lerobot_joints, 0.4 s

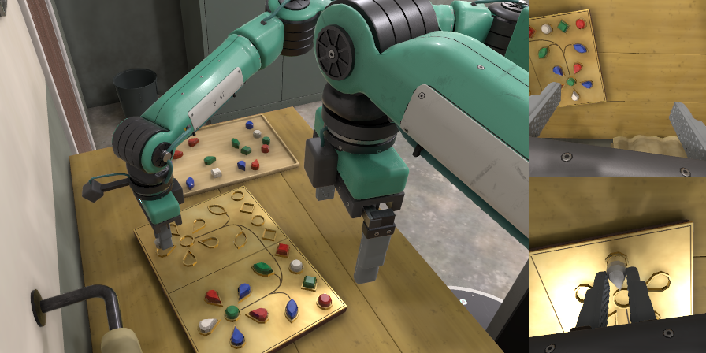R joints 95 19 -109 61 -78 77 23, 750 -141 857, 1 -1 -100, 31 -95 1, 18. L joints 113 34 -89 101 -68 100 -111, 537 128 1115, 0 0 -100, 0 100 0, 110. Torso joints 558. Camera 692 427 1465, -17 -74 -65, -97 22 0
{"right_j1.pos": 94.9, "right_j2.pos": 18.6, "right_j3.pos": -108.8, "right_j4.pos": 61.0, "right_j5.pos": -78.1, "right_j6.pos": 76.9, "right_j7.pos": 22.5, "right_grip.pos": 17, "left_j1.pos": 113.3, "left_j2.pos": 34.5, "left_j3.pos": -88.8, "left_j4.pos": 101.2, "left_j5.pos": -68.2, "left_j6.pos": 100.1, "left_j7.pos": -111.0, "left_grip.pos": 100, "t1.pos": 558.3}

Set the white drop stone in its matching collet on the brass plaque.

{"right_j1.pos": 94.5, "right_j2.pos": 18.7, "right_j3.pos": -108.7, "right_j4.pos": 61.0, "right_j5.pos": -78.1, "right_j6.pos": 76.7, "right_j7.pos": 22.3, "right_grip.pos": 15, "left_j1.pos": 113.3, "left_j2.pos": 34.4, "left_j3.pos": -88.8, "left_j4.pos": 101.2, "left_j5.pos": -68.2, "left_j6.pos": 100.1, "left_j7.pos": -111.0, "left_grip.pos": 100, "t1.pos": 558.3}
